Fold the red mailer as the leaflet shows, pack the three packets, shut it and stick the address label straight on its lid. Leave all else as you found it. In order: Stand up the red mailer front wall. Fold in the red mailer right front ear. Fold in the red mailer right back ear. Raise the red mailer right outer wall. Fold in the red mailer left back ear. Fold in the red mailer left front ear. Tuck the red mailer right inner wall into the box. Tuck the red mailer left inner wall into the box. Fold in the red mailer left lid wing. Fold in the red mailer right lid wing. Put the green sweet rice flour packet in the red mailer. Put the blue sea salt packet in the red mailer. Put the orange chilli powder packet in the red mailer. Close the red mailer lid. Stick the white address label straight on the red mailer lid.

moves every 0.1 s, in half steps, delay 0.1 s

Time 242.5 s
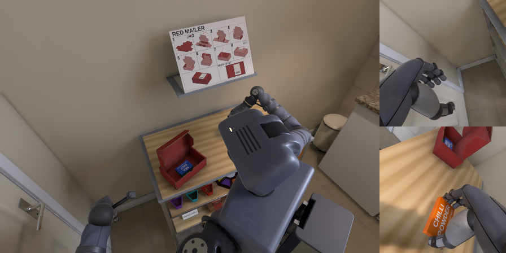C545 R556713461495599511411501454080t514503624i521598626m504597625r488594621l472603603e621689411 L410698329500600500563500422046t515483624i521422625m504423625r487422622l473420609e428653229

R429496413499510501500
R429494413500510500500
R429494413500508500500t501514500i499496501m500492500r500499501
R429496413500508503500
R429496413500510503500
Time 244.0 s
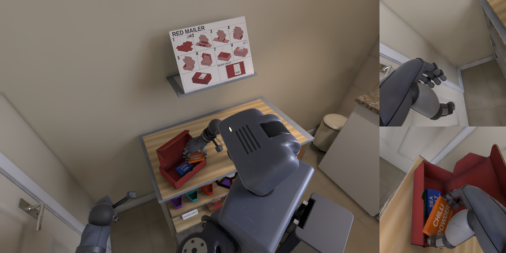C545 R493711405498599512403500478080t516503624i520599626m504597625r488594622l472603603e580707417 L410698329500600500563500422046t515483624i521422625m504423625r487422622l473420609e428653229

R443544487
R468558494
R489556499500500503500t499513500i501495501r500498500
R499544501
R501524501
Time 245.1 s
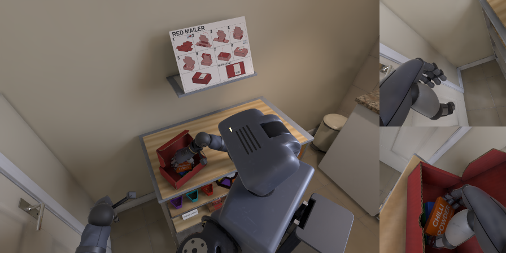C545 R476725401497599512402499482080t515502624i521599626m504597625r488593622l472603603e571712411 L410698329500600500563500422046t515483624i521422625m504423625r487422622l473420609e428653229

Rt500498500i500502500m500502500r500503500
Rt500497500i500503499m500503500r500504500
Rt500497500i500502499m500504500r500504500
Rt500491500i500505499r500507500l500501499
Rt500493500i500507498m500501500r500505500
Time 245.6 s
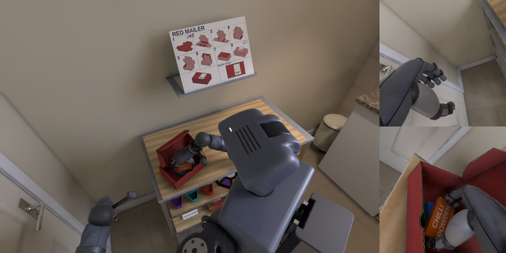C545 R476725401497599512402500482088t515497624i521599626m504601625r487598621l472603603e571712411 L410698329500600500563500422046t515483624i521422625m504423625r487422622l473420609e428653229

Rt500496500
R500500500i500501499l500500501
Rt500501500i500498501l500498501
Ri500496501l500497502
Ri500497501
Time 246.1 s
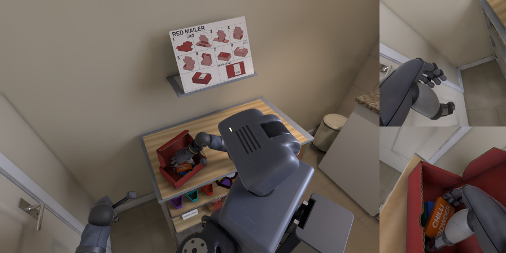C545 R477726401498599512402500482096t515492624i521604625m504602625r487602622l472601604e571712411 L410698329500600500563500422046t515483624i521422625m504423625r487422622l473420609e428653229

hold
hold
R503474500
R506448500
R510434502
R513440502
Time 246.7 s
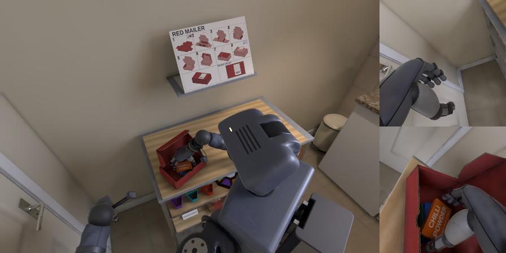C545 R477720401497599512402500482095t515492624i521602625m504602625r487602622l472601604e570711413 L410698329500600500563500422046t515483624i521422625m504423625r487422622l473420609e428653229

R510462502
R504486502
hold
hold
R505492482t500505500i500495500m500496500r500496500l500497502 L494506511510524496500t500496500i500504500m500504500r500504500l500505500
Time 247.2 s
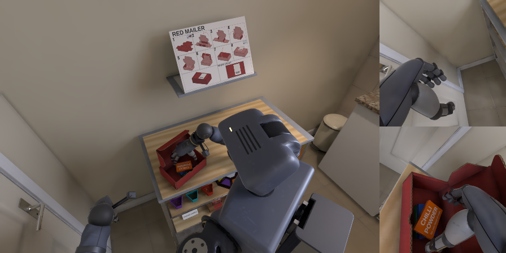C545 R479712401497599512402500482094t515492624i521602625m504602625r487602622l472601604e567708416 L410698329500600500563500422046t515483624i521422625m504423625r487422622l473420609e428653229

R512482462t500513500i500488500m500488500r500488500l501490504 L489512521522546491500t500495500r500505500
R516478454t500513500i500489500m500488500r500488500 L483514523526554490500i500504500m500504500r500505500l500505500
R514480456t500512500i500489500m500488500r500488500l500493503 L480514523526556490500t500497499i500501500m499500500l500502500
R513480457i500491500m500490500r500494500l500491502 L479516524526556490500t501487497i499506499m500503499
R512482460t500506500i500496500m500495500r500495500 L479514527526556490500t500497500i500501500m500501500
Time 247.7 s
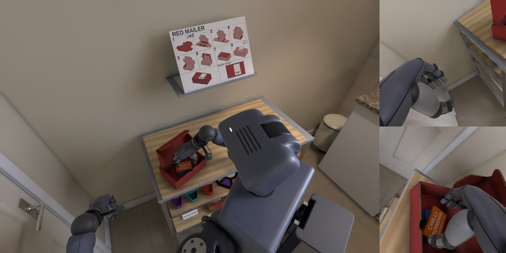C545 R482708393497599512402500482067t515506624i521588626m504589625r487589622l473592608e565709415 L408701334510598514531511405037t515478624i521427625m504427625r487428622l472426609e429654227

R509490476t500501500i500501500m500499500r500496500l500495500 L480514529529556490500t500490498i500506499m500504499
R503496492t500508500i500497500m500499500 L483514529529556490500t499506502i500499501m500500501
Rt500501500i500497500m500498500r500498500 L483514529527556492500t499506501
Rt500507500i500496500m500497500 L484514530527556492500
Rt500498500i500499500m500499500 L481516530526556490500
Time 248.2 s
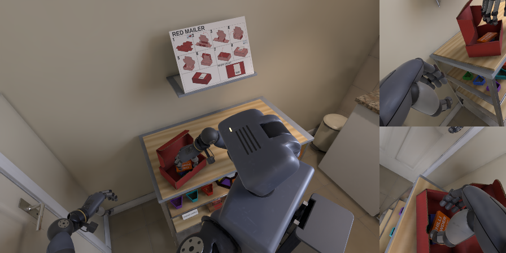C545 R483705387497599512402500482052t515514624i521582626m504583625r487582622l472584609e562709414 L403705342530591528483534407031t515475624i521430625m504429625r487428622l472426609e423665240

L481516527525552492500
Ri500501500 L489508518514532495500
L497502505504512499500
hold
L502500496
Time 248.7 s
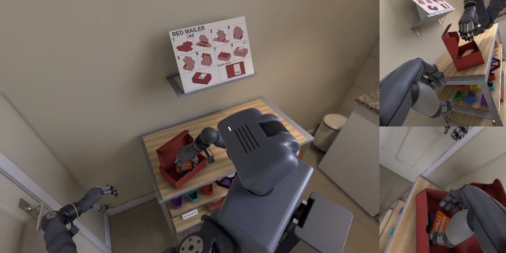C545 R483706388498599512402500482053t515513624i521581626m504581625r487582622l472584609e561709414 L400707348546584530456550425034t515477624i521429625m504429625r487428622l472426609e419673262

hold
hold
hold
R500500500 L500500500
R500500500
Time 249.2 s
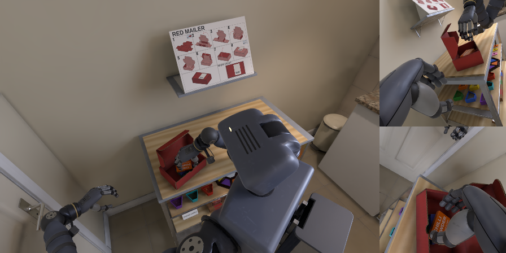C545 R483705387498599512402500482053t515513624i521581626m504581625r487582622l472584609e562709414 L400707347545584529456550425034t515477624i521429625m504429625r487428622l472426609e419673261

hold
hold
B500500496
B500500483
B500500465
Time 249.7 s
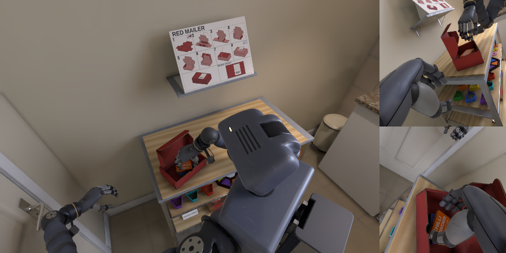C545 R484705388498599512402500482053t515513624i521581626m504581625r487582622l472584609e562709414 L400707348546584529456550426034t515477624i521429625m504429625r487428622l472426609e419673262

R503500503 L502500506 B500500448
B500500438
B500500435
L501498501 B500500438
B500500446
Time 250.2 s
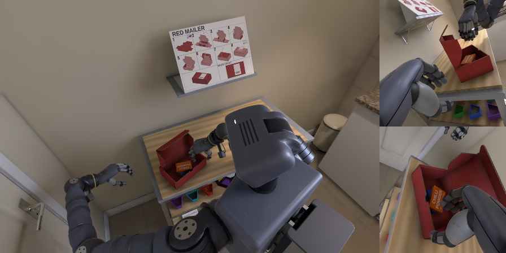C545 R502706399500599512400500503053t515513624i521581626m504581625r487582622l472584609e582709410 L412707378550584519441550436034t515477624i521429625m504429625r487428622l472426609e413673286

B500500458
L497500497 B500500476
R499500499
L496500496
hold
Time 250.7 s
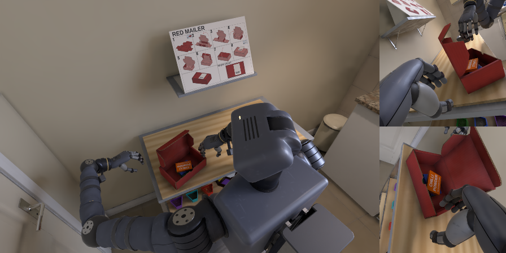C545 R512706403501599512401500513054t515513624i521581626m504581625r487582622l472584609e595709404 L420707392552584514435550443034t515477624i521429625m504429625r487428622l472426609e412673304

hold
L503500500
hold
hold
R499500499
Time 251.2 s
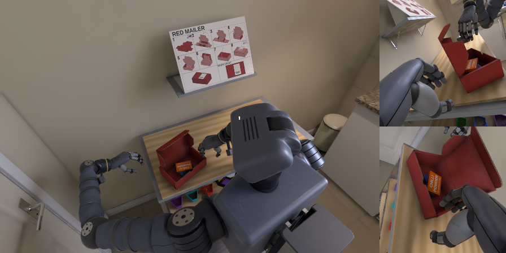C545 R512706403501599512401500513054t515513624i521581626m504581625r487582622l472584609e594709404 L420707391552584514435550442034t515477624i521429625m504429625r487428622l472426609e411673303

hold
hold
R478466493499512501500e459480526 L503544500
R454432487497522503500e423446558 L507584502
R441416485496526504500e410418574 L518588514
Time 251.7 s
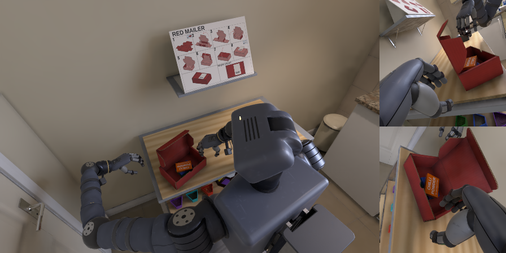C545 R510703402501599511401499516054t515513624i521581626m504581625r487582622l472584609e591708406 L420710391552584514435550443034t515477624i521429625m504429625r487428622l472426609e412675304

R441418485496526504500e416404569 L534564529
R446416484497528505500e418394559 L560534546
R447418485497528505500e423388546 L577512560
R444428494496526504500e434394534 L584502565
R439442509496526504500e448402522 L584502565
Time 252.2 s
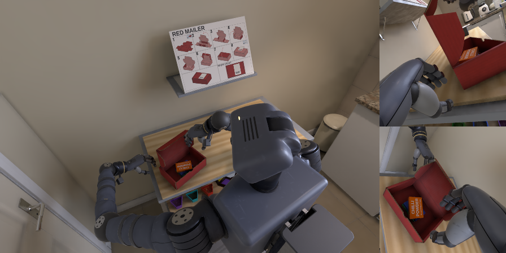C545 R493679398500600508409497542054t515513624i521581626m504581625r487582622l472584609e569682423 L434725402552584514435550443034t515477624i521429625m504429625r487428622l472426609e416682311

R430462530497528505500e468410518 L585502563
R426478549498528507500e484418515 L581502559
R425488561498526507500e480446504 L553502536
R425492563498526507500e469458495 L519500513
R421496562498526507500e468448494
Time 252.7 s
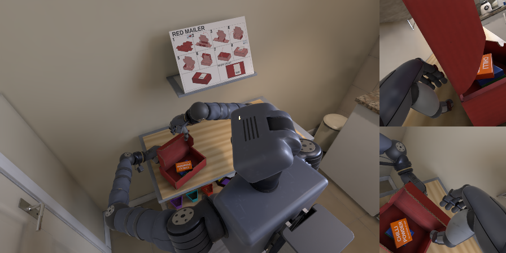C545 R474671409498600505423495563054t515513624i521581626m504581625r487582622l472584609e559660427 L453726415552584514435550442034t515477624i521429625m504428625r487428622l472426609e421685321

R424494559500524506500e469444492
R454496538500516503500e478466493
R486498515500506503500
hold
hold
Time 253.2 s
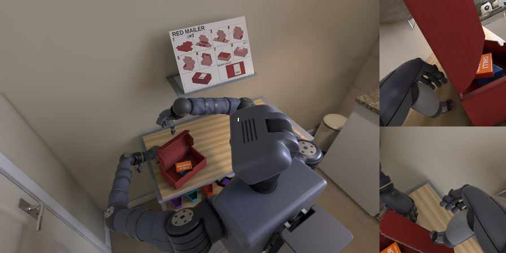C545 R462670419496600505433493574054t515513624i521581626m504581625r487582622l472584609e553650425 L452726415552584514435550442034t515477624i521429625m504429625r487428622l472426609e421686320

hold
hold
R499502499
R499500499 L500500497
hold
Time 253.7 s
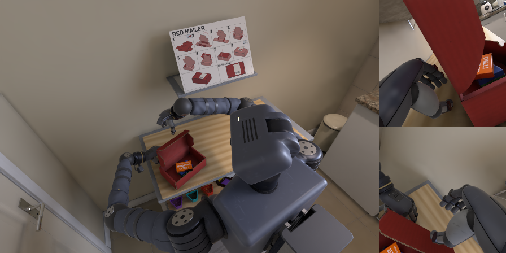C545 R462671419495600505433493574054t515513624i521581626m504581625r487582622l472584609e553650426 L452726415552584514435550443034t515477624i521429625m504429625r487428622l472426609e421686320

hold
hold
R503524495483498483500 L503500495
R506546489467498468500 L506502489
R506550489462498467500e477496489 L506504489
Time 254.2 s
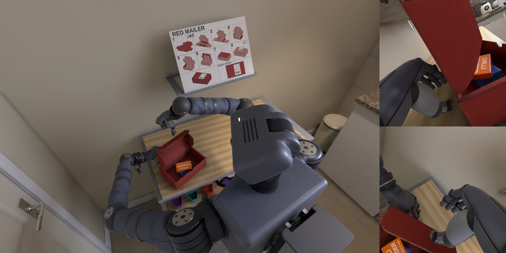C545 R463674418503600497432505574054t515513624i521581626m504581625r487582622l472584609e552651425 L453726414552584514435550443034t515477624i521429625m504429625r487428622l472426609e421686320

R506542489469500471500e485486492 L505504493
R520534480477500477500e492490497 L504502496
R535530464481500482500e510494505 L504502496
R542526457488500489500e523500511
R544528456497500497500e532502515
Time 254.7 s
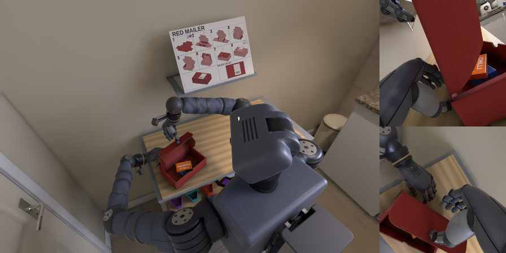C545 R469684410525593473437536568054t515513624i521581626m504581625r487582622l472584609e549649423 L454727412552584514435550442034t515477624i521429625m504429625r487428622l472426609e420686318

R542532454511500509500e544500520
R541530456520500520500t499499500e547500520 Le500502500
R541534459528500526500
R538536461532500530500
R535540464535500533500i500499500m500499500
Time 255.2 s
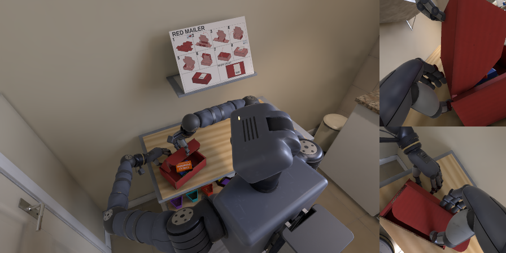C545 R478691401514598486433520572055t515512624i521582626m504582625r487582622l472584609e559650428 L454727412552584514435550443034t515477624i521429625m504429625r487428622l472426609e420686318

R530542468535500533500t500501500
R524542473533500532500
R517540480532500530500i500498499
R511534488529500527500e488524492
R504528496526500523500
